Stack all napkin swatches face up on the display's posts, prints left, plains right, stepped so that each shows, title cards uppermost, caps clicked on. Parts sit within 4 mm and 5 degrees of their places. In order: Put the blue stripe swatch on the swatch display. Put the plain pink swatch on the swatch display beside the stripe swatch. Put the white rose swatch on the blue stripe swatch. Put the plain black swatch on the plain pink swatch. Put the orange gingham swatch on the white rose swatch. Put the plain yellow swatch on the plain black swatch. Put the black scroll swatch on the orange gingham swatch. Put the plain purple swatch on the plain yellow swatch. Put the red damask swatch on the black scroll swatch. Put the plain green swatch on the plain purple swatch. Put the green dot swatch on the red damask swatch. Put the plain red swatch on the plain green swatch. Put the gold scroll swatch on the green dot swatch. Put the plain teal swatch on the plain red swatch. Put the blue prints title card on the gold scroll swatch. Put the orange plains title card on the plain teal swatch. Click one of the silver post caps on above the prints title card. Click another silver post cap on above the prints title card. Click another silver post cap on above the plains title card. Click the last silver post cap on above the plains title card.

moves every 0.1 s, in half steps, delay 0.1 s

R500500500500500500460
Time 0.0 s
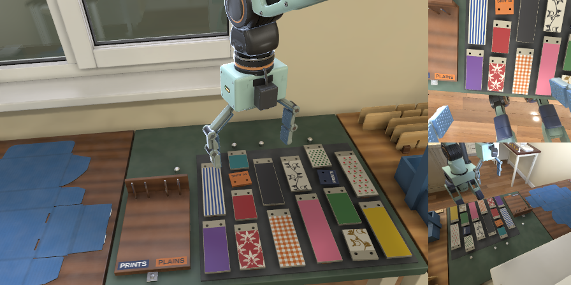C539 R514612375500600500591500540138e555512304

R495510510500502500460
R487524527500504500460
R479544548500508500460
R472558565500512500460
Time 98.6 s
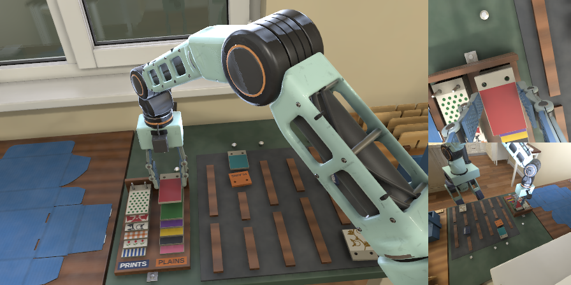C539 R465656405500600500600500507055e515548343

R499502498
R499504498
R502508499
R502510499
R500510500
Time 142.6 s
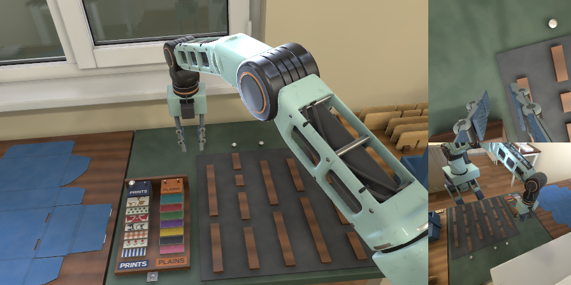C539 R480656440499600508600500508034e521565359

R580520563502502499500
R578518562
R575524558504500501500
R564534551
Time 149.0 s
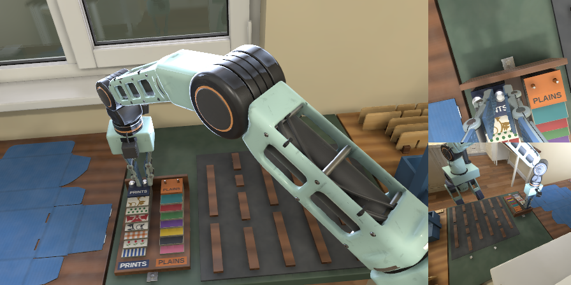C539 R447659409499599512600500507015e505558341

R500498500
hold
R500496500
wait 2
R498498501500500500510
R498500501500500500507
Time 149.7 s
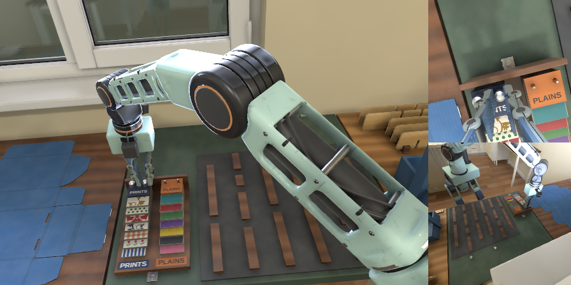C539 R447659409499599511600500507015e505558341

hold
R500496500
R500474500
R508450504498500501500
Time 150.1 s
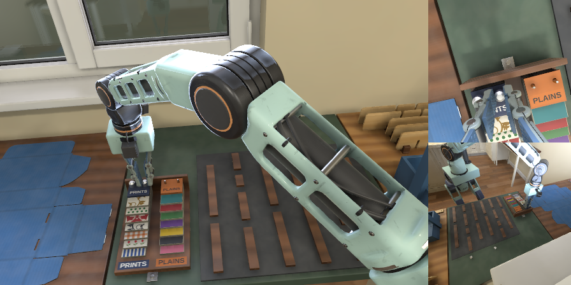C539 R447658409499599511600500507017e505558341

R534452523
R564470545497500499512
R582496556
R589514558497500499500
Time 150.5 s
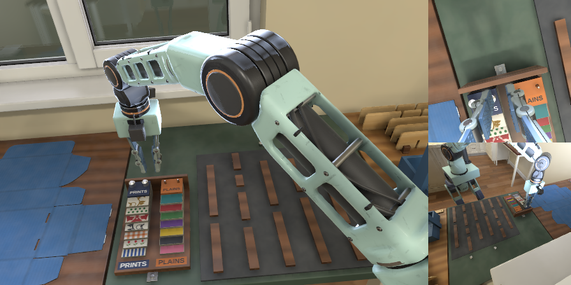C539 R454649414499599511600500507022e510554343

R590522560496500499500
R590522562
R592524561
R590522560500500500500
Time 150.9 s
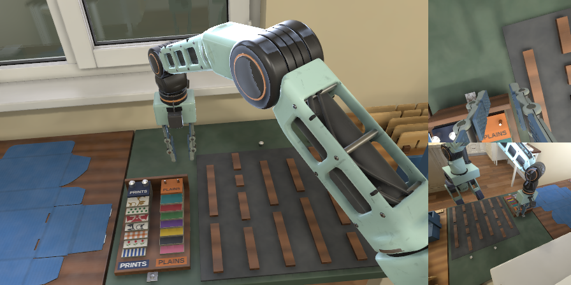C539 R474653427500600508600500507034e518554351

R590522560498500501500
R588522561497500499500
R587522559
R588522561500500500500
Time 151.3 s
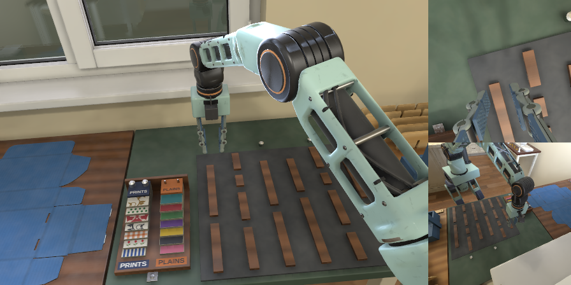C539 R494658440500600506600500508034e528559360

R590520560498500501500
R592522561
R587522559
R582522554499500498500
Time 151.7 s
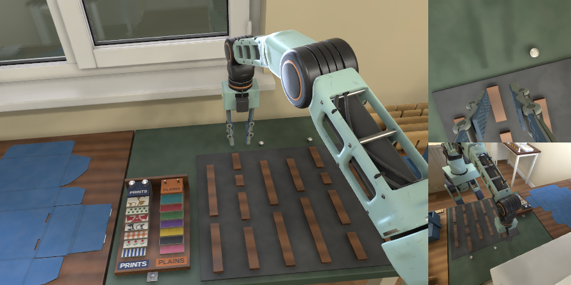C539 R514663453500600505600500508034e538569369

R564524543497500499500
R540524527
R519514513
hold
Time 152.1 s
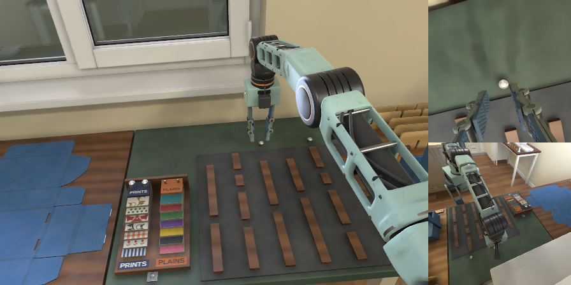C539 R528668463500600503600500508034e545584375

hold
hold
hold
hold
R502520506500502500500
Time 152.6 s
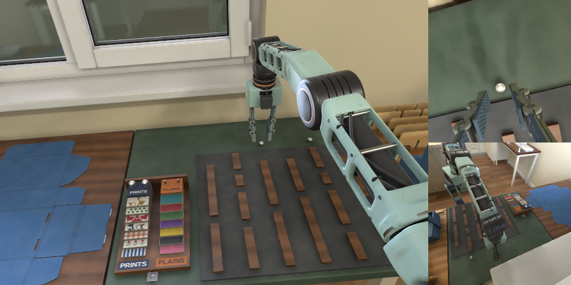C539 R529668463500600503600500508034e545584375

R505536509
R504536507
R501516502
R500506500
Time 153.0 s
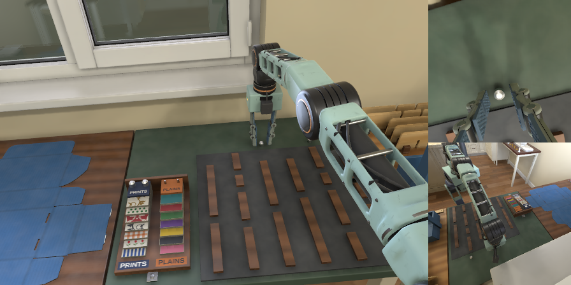C539 R529674464500600503600500507034e546591376

hold
hold
R500500500500500500474
hold
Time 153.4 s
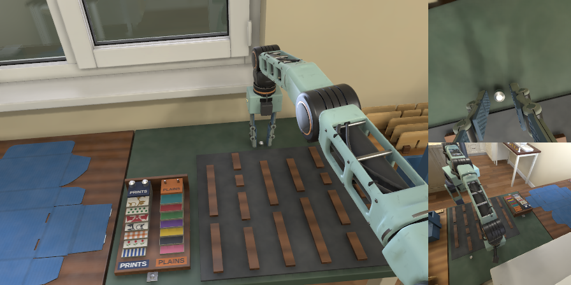C539 R529675464500600503600500507034e546591376

hold
hold
hold
hold
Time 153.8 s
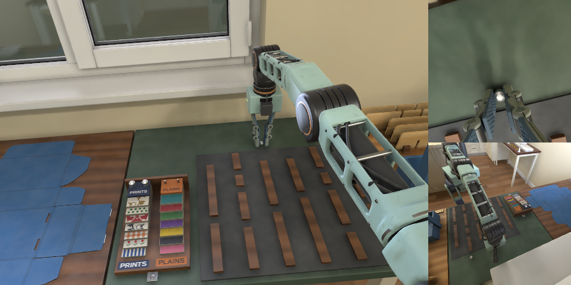C539 R529675464500600503600500507015e546592377

R500496500
R500476500
R497450499
R489426491
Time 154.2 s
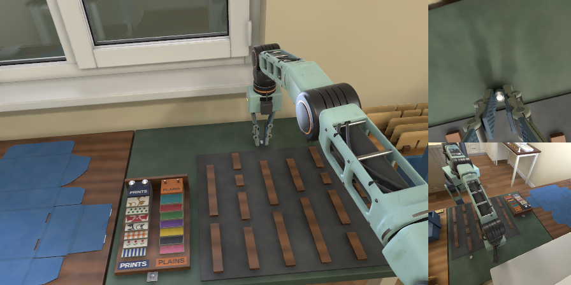C539 R529673464500600503600500507014e546590376

R474418479
R450438459
R428468443
R420490437
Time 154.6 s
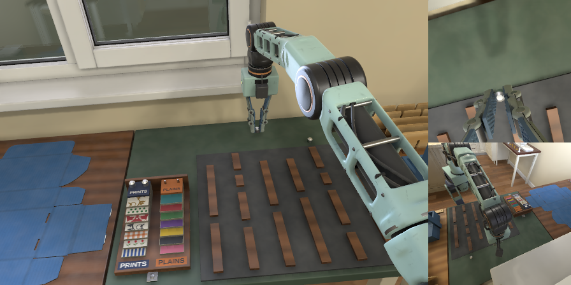C539 R523657460500600504600500507014e543574372

R419494435
R418496433498498501500
R417496434
R417496436
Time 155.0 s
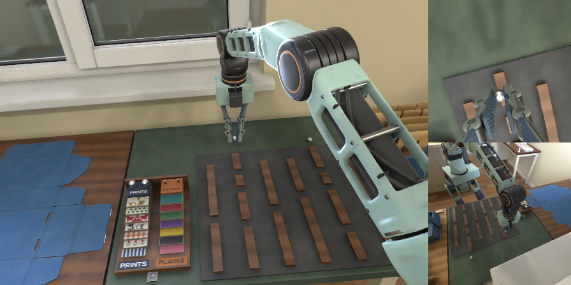C539 R505655445500600504600500507014e533560363

R417496436
R418496433
R419496435
R417496436
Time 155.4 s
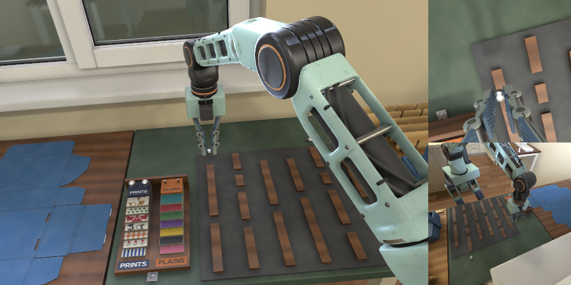C539 R487655431500600503600500508014e525554355

R419498435
R422498436
R427498441
R442506455
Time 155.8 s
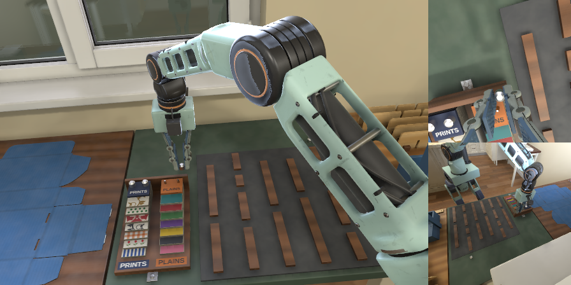C539 R469654417500600503600500508014e516552348

R464510471
R484508488
R495502497
hold
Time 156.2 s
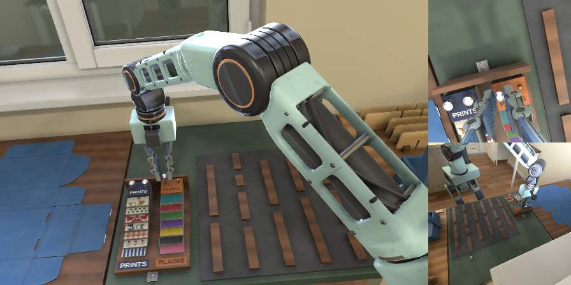C539 R460655410500600503600500508014e512553344

R500500500
hold
R500502500
R500506500
R500510500
R502510499
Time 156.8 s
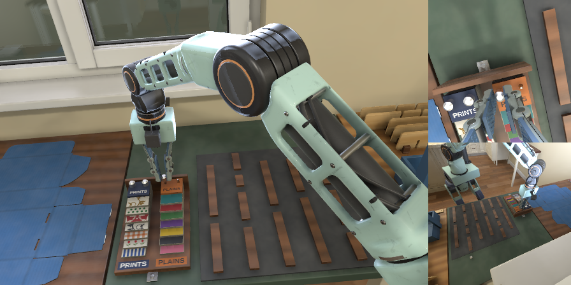C539 R460656410500600503600500508014e512553344

R502510499
R500512500
R500512500
R500512500
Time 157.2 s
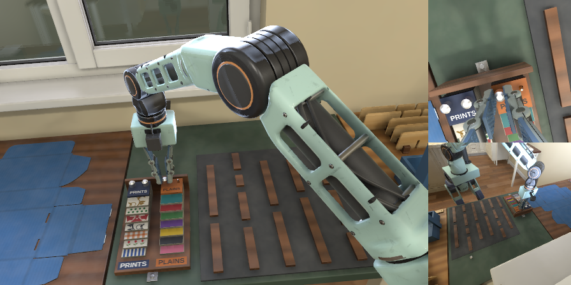C539 R460658410500600503600500508014e512554345

R500514500
hold
hold
R500504500
R500498500
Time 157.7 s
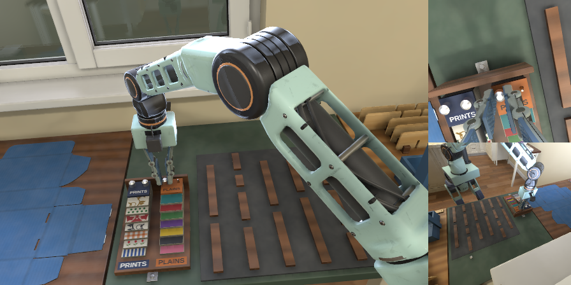C539 R460659410500600503600500508014e512554345

hold
R500496500
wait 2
R500498500500500500510
R500500500500500500508
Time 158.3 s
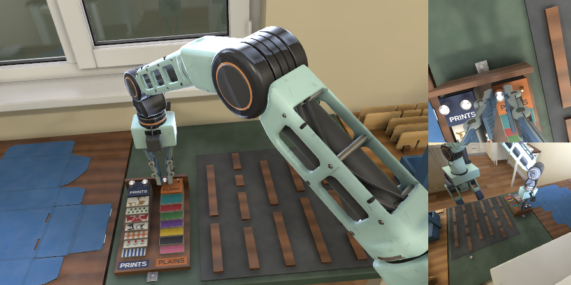C539 R460659410500600503600500508015e512554345

hold
R500498500
R500474500
R508450504
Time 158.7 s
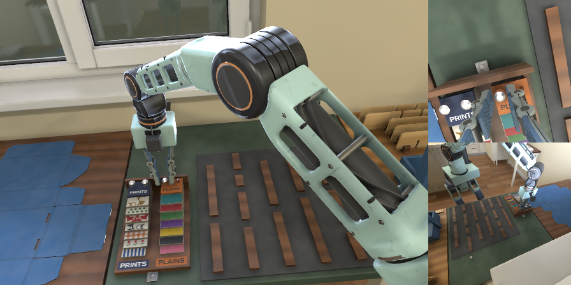C539 R460659410500600503600500508023e512554345

R537450518
R568466536498500501511
R588492546
R593510551
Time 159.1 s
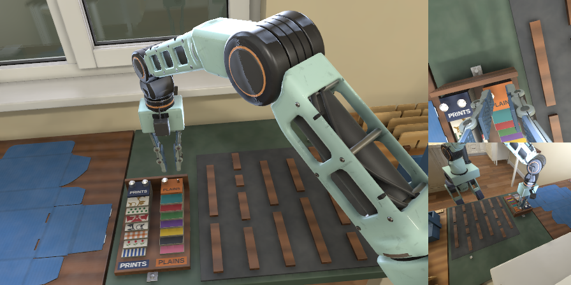C539 R468649414500600503600500508023e517549345

R595518550
R597516549
R597516549499500498500
R593518551
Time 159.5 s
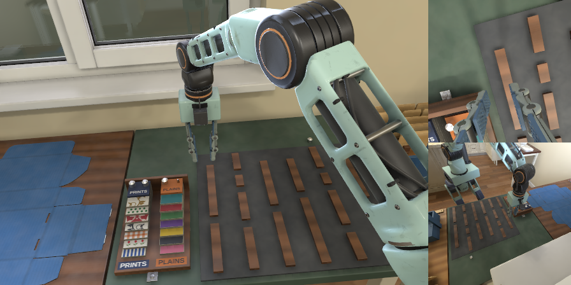C539 R489652425499600502600500508034e527548351

R595518550
R595518550
R595518550
R595518550
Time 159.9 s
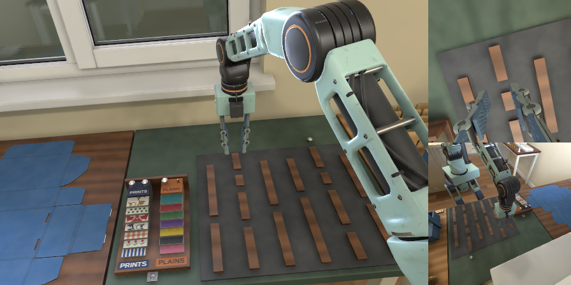C539 R510656436500600502600500508034e536551358

R595516550
R598516551500502500500
R595518550
R597518549500500500500
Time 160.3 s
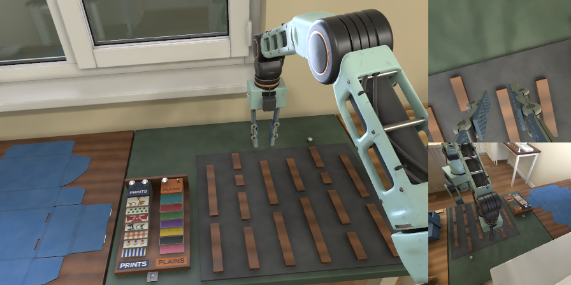C539 R531659447500600501600500507034e546557365

R595518548
R595518550
R593518549
R590520545499500498500
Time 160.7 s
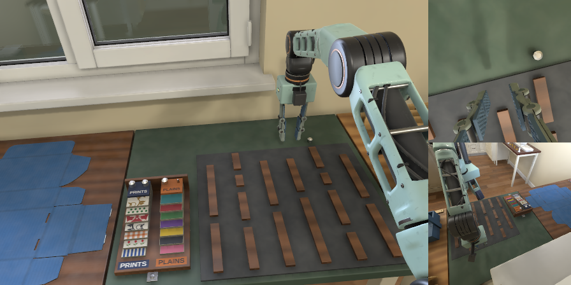C539 R552663457499600500600500508034e557569373

R568522536
R545522524
R521512512
hold
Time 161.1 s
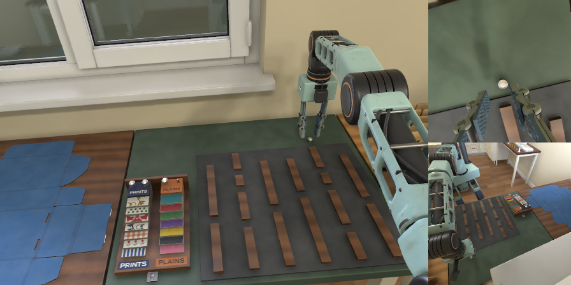C539 R567668465500600500600500508034e565587378

hold
hold
R501518504
R502536506
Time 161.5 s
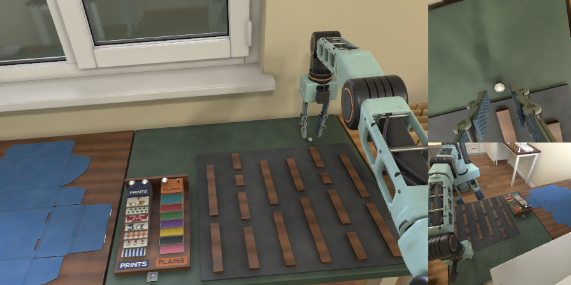C539 R568668465500600500600500508034e565588378

R501534504
R501516502
R501506502
hold
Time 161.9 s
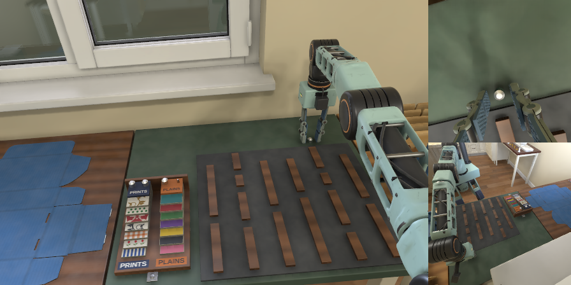C539 R568674466500600500600500508034e566595379

R500500500
R500498500500500500474
hold
hold
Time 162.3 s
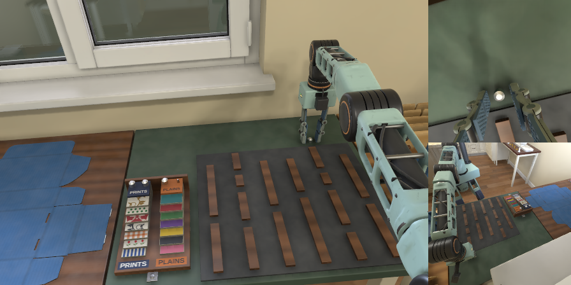C539 R568674466500600500600500508031e566596379

hold
hold
hold
R500496500
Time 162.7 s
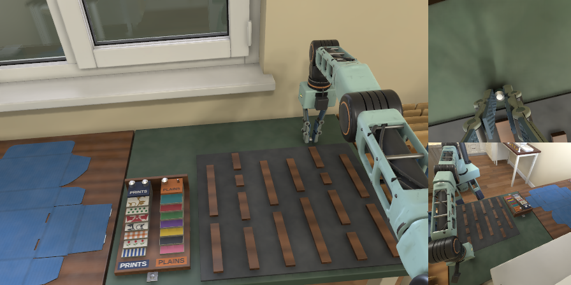C539 R568675466500600500600500508015e566596379

R500474500
R495450497
R480430489
R459426477
